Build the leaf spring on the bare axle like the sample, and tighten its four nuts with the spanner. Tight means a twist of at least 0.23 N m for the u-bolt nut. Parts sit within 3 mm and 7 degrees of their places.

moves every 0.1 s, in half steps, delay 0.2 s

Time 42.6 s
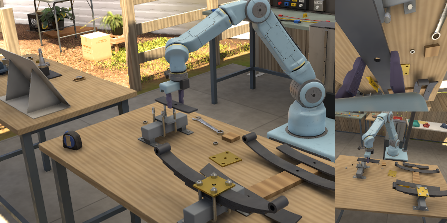C522 R495668690501600499578500563044e568588709

R474508531
R489514515
R497510503
hold
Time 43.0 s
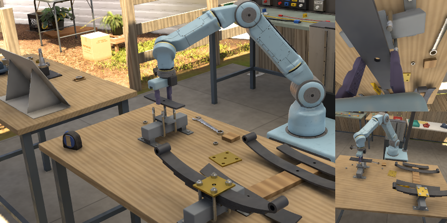C522 R487669700500600500577500564044e563591712

hold
R500496500498500500500
hold
hold
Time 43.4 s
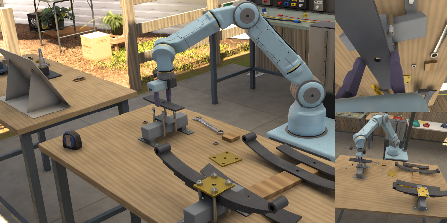C522 R486670700500600499577500564044e562592713

R501508498
R501520498498498500500
R500530498
R500532500
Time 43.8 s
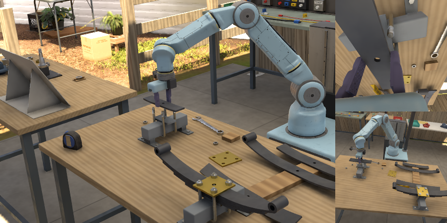C522 R486673700500600498577501564044e562592713

R500534500
R500534500
R500530500
R500524500
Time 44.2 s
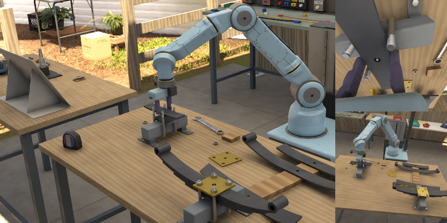C522 R486682700500600498577501564044e559594713

R500516500
R500512500
hold
hold
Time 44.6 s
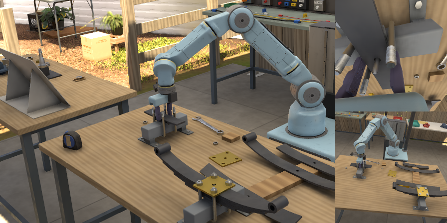C522 R486685700500600499577501564044e557596713

R500504500500500500510
R500504500500500500508
hold
hold
R502500501
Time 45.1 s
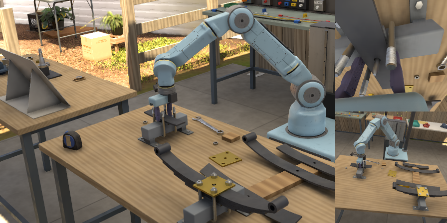C522 R486685700500600498577501564052e557596713

R503480503
R505454505
R503430503502500500500
R502420501501500498504
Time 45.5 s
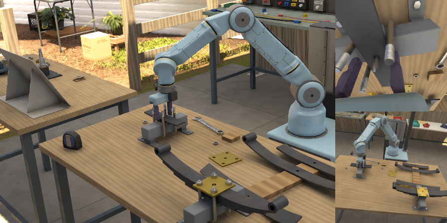C522 R487679700500600499577501564052e559594713

R505434497
R515458493
R537478475500502500500
R562494459
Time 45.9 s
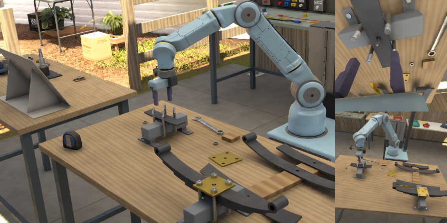C522 R488667700501600499577500564056e564590713

R578500447
R584500444500502500500
R587498443
R589500442500502500500
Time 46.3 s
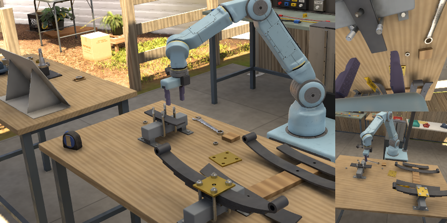C522 R506666688501600499578500563056e576583709

R589500442
R589500441500502500500
R589500441
R587500443500502500500
